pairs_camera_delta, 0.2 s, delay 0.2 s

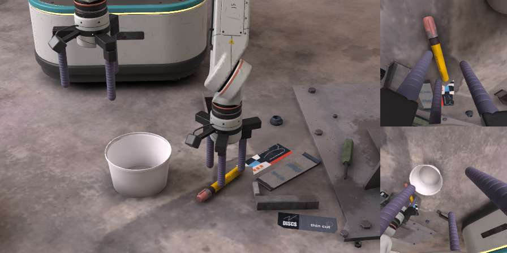R -194 -94 1329, 0 84 54, -100 2 -4, 116. L 77 100 1423, 0 83 55, -75 -36 55, 66. Camera 888, 0 -84 -54

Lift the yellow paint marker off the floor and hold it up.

R: position x=+0 y=+0 z=+0 rotation rx=+0.0 ry=+0.0 rz=+0.0 | L: position x=-1 y=+15 z=+10 rotation rx=-0.4 ry=+0.0 rz=+0.0
